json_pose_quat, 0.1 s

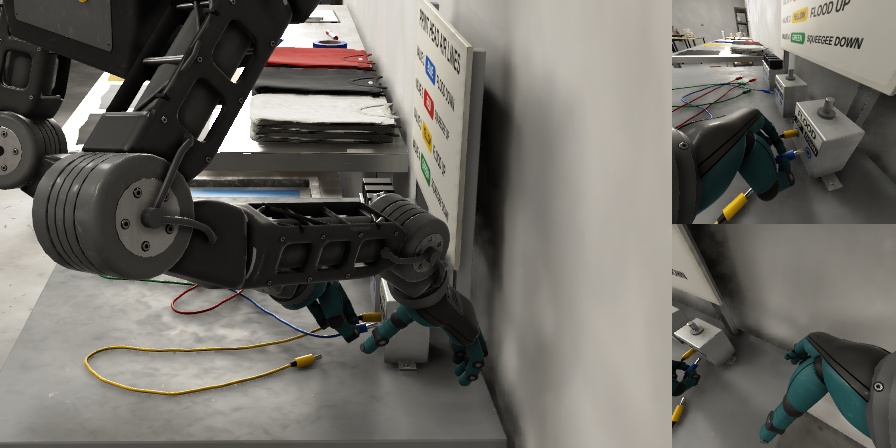R 241 -211 102, -3 53 -85, 90 -36 -26, 96, tips 15 -12 123, 21 106 124, 4 106 125, -13 107 122. L 310 -11 32, 47 -32 -82, -56 -83 0, 1, tips 18 -34 106, 19 -56 108, 6 -45 63, -10 -43 55. Base. Camera -558 -1109 666, 57 76 -32, 80 -60 2
{"right": {"position": [0.241, -0.211, 0.102], "rotation": [0.243, -0.814, -0.510, -0.134], "gripper": 0.096, "thumb": [0.015, -0.012, 0.123], "index": [0.021, 0.106, 0.124], "middle": [0.004, 0.106, 0.125], "ring": [-0.013, 0.107, 0.122]}, "left": {"position": [0.310, -0.011, 0.032], "rotation": [0.090, 0.911, -0.280, 0.288], "gripper": 0.001, "thumb": [0.018, -0.034, 0.106], "index": [0.019, -0.056, 0.108], "middle": [0.006, -0.045, 0.063], "ring": [-0.010, -0.043, 0.055]}, "base": [0.000, 0.000, 0.000]}

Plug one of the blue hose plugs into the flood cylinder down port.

{"left": {"rotation": [0.085, 0.916, -0.279, 0.273], "gripper": 0.000, "thumb": [0.019, -0.042, 0.102], "index": [0.021, -0.048, 0.103], "ring": [-0.010, -0.043, 0.056]}}
